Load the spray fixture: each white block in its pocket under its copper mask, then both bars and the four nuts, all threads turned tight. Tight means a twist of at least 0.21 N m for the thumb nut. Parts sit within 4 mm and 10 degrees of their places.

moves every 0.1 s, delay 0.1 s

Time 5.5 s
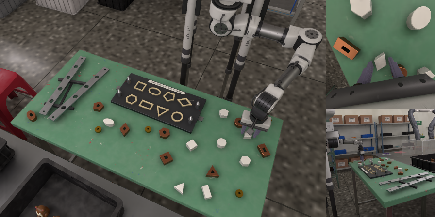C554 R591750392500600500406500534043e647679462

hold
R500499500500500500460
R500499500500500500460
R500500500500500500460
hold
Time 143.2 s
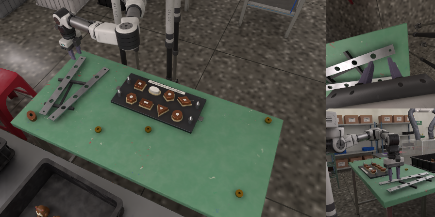C554 R383732499500600499544501590039e462664456

R478488455500507500500e500498500
R474492448500508500500e494501500
R474495446500508500500e490502500
R473498447500508500500e486504500
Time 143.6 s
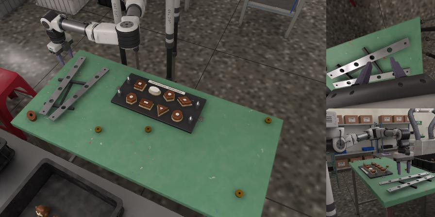C554 R374727481500600499553501585051e460664456

R473500446500508500500e483505500
R473501446499508500500e481508500
R473501445499508501500e477507501
R473502446499509501500e472507502
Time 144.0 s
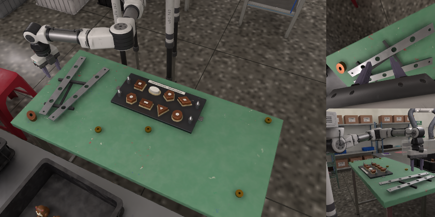C554 R363726459500600500562500579051e453667456

R473504446499509500500e469507504
R473506446499508500500e465507506
R473510446499508500500e462510509
R474515449500508501500e457513511
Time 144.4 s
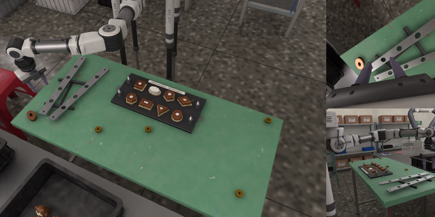C554 R352727437500600500571500571051e439670458

R476522454500508500500e453517515
R482528465499506500500e462518515
R488531477498505500500e472517512
R494527488
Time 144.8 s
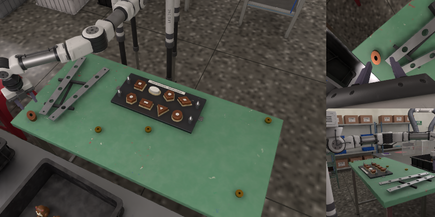C554 R344737421500600500577500563051e423677464

R497520495
R499512499
hold
hold
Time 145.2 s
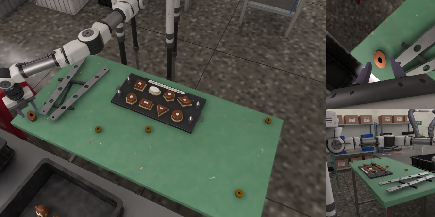C554 R343744419500600499578501562051e421680465

hold
R499506500
R499513499
R499517499
R500515499
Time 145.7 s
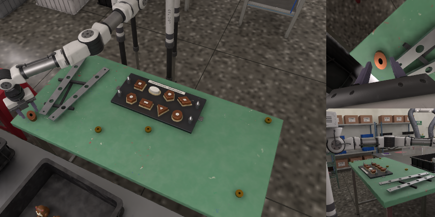C554 R342747418500600499578501562051e420682465

R500509500
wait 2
R500500501500500500460
R500500500500500500460
R500500500500500500460
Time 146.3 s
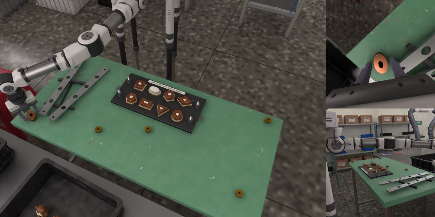C554 R343750418500600499578501562051e420684466

hold
R500500501500500500460
R500500500500500500464
hold
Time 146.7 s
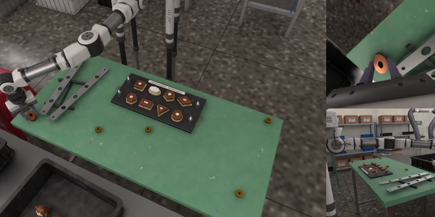C554 R343750418500600499578501562036e420684465

hold
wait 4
R502487500500499500500
R506473501500498500500
R519462504500497501500
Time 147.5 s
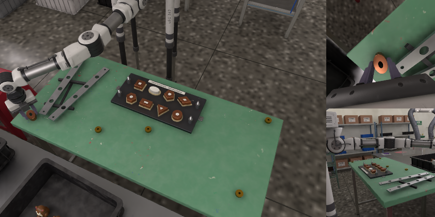C554 R343745418500600499578501563036e422681464

R533462508500496500500
R546469511501495500500e560476480
R552478514501495500500e564480484
R557486515501495500500e565486488
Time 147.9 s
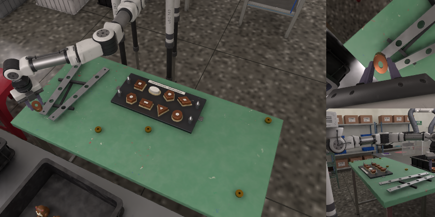C554 R360733422499600498573502568036e445673457

R558491515501495499500e564491494
R559495514501495499500e561494498
R558498515501495500500e562494503
R558499515501495500500
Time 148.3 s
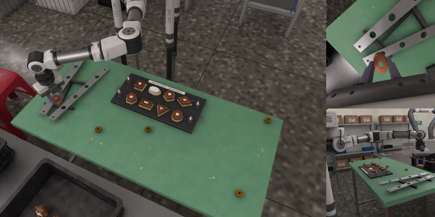C554 R383730428499600498569502573036e470670455

R559500515501494499500
R559500515501494499500e557497514
R558500515501495500500e556496518
R558500515500495500500e555495522
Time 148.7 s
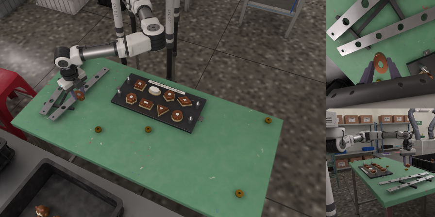C554 R407730434500600499563501578036e494668460

R558500514500495500500e552497525
R558500514501495500500e552499529
R558500514501495500500e549500532
R558500515501495499500e548498536
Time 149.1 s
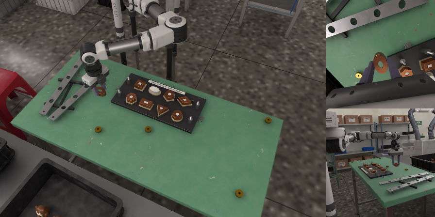C554 R430730439500600499557501582036e515668472

R557500515500495499500e545499539
R557500514500495500500e543500543
R557500514500495500500e540499546
R558501514501495500500
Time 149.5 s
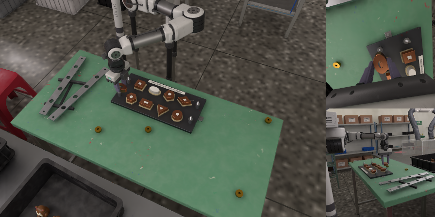C554 R454731445500600499551501586036e533667489

R557503515501495499500
R555505514500495499500
R552508513500495499500e524502548
R545512511500496500500e518502542
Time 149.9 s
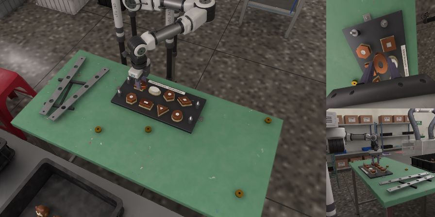C554 R476733451501600499545500589036e545669509

R534515509500497500500e512507531
R520517505e507508518
R508516502
R502510500
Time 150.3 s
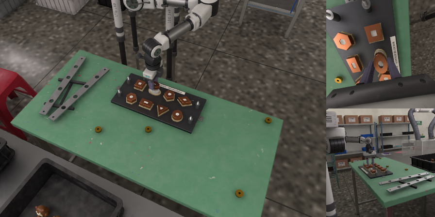C554 R486738453501600499543500590036e549671518

hold
hold
hold
R500501500
R500503499
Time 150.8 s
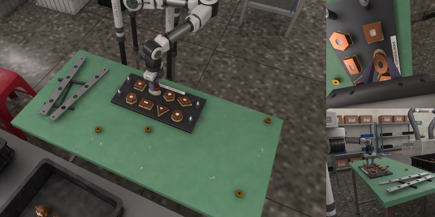C554 R486740453501600499543500590036e549672518

R500504499
R500505499
R500506500
R500506500
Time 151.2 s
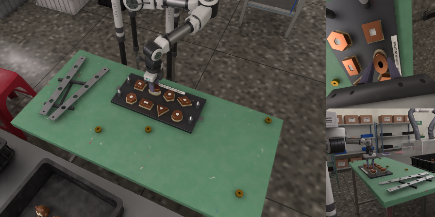C554 R486742453501600499543500590036e549674518

R499506500
R499506500
R500506500
R500506500
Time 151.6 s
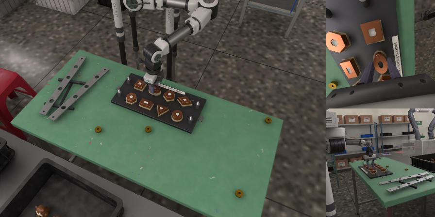C554 R486745453501600499543500590036e549675517

R500505500
hold
hold
R500500500
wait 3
R500500500500500500511
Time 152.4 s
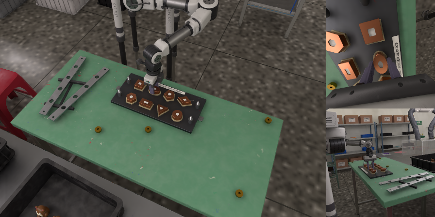C554 R486746453501600499543500590036e549676517

hold
hold
hold
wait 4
R498489500500501500503
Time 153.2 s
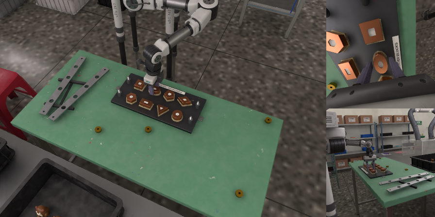C554 R486746453501600499543500590047e549676517

R493478501500503500500
R478474502500509500500
R462479504500515500500e490490474
R451486505500519500500e486492465
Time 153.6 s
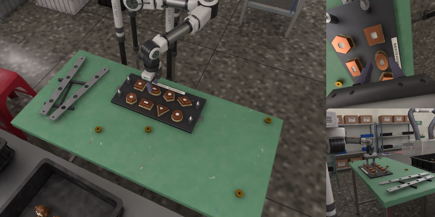C554 R480738453501600499550500587050e547672512

R448492506500520500500e481494460
R447496506500520500500e478496458
R447497506500519500500
R446498506500519500500
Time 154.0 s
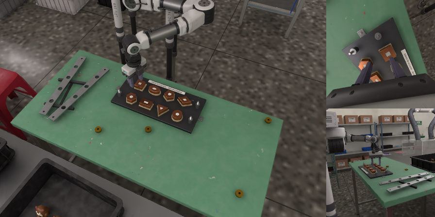C554 R459735456501600499572500569050e538670495

R446499506500519501500
R446500506501519501500e464501458
R447500506501519501500e460499460
R447500506500519500500
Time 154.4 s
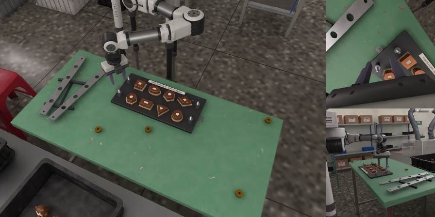C554 R437734459500600499588500548050e523670478

R447500506500520500500
R447501505500519500500
R447500505500519501500e451501472
R447501506500519501500e448500475
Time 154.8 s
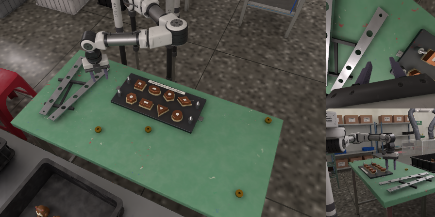C554 R415734461501600499597500522050e503671464

R446501506500520500500e448499478
R446502506500519500500
R447504506500519501500
R448505505500519501500
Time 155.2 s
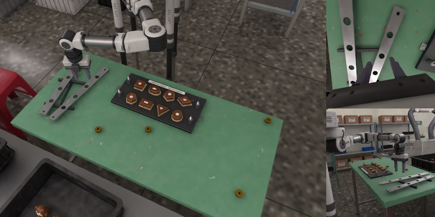C554 R396735463501600499600499498050e486671458

R450508505499518501500e449504493
R458512505499515500500
R468515504500511500500
R481516502500506501500
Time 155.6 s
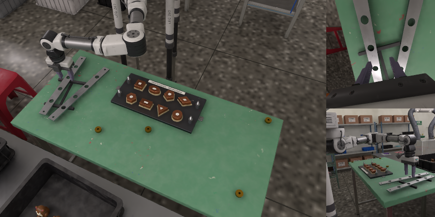C554 R375739466500600499596499472050e463675455

R492516501500502501500
R499510500
hold
hold
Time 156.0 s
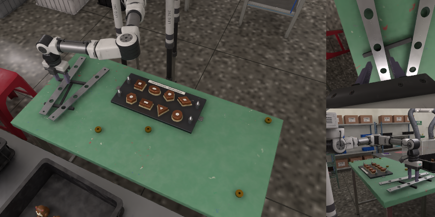C554 R371744466500600499595500469050e461678455

hold
R500506500
R500511500
R500514500
R500511500
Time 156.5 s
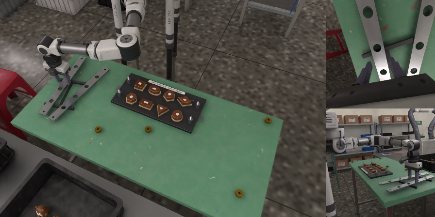C554 R371746466500600499595500469050e461680455

R500507500
hold
hold
R500500500500500500460
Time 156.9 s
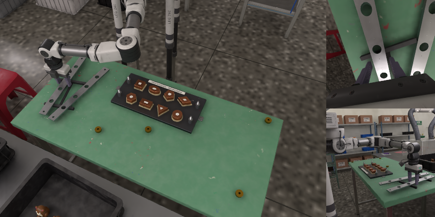C554 R371749466500600499595500469050e461681455

R500500500500500500460
R500500500500500500460
hold
R500500500500500500460
hold
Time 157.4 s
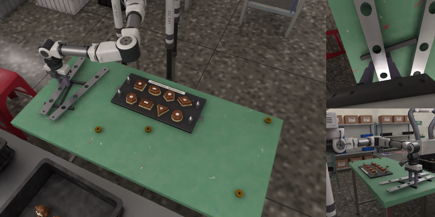C554 R371749466500600499595500469035e461681455

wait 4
R502486500500498500500e503489499
R505472499500494500500
R517459497499489500500
R530457496500484500500e533478502
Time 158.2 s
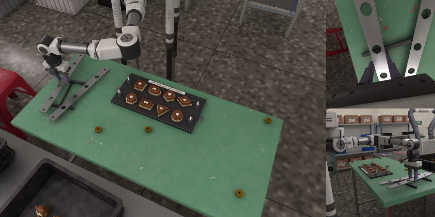C554 R374740466500600499597500476035e464675455

R543462493500482500500e545478505
R552471493500481500500e553482509
R558482492500481499500e559488513
R559488492501481500500e559494517
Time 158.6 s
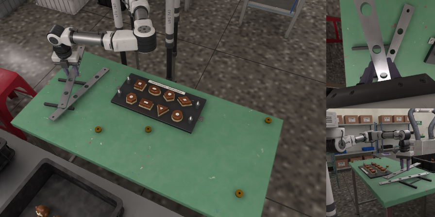C554 R394728463500600499600500502035e485668458

R560494492501481500500e561495522
R561497492500481500500
R561499492500481499500
R560499492500481499500e555500534
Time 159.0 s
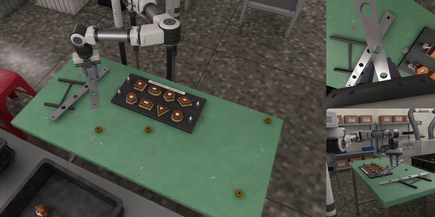C554 R418726459500600499596501529035e509668468

R560499492500481500500e550500538
R560499492500482500500e549500542
R560499492500481500500e544501544
R560499492500481500500e539500546
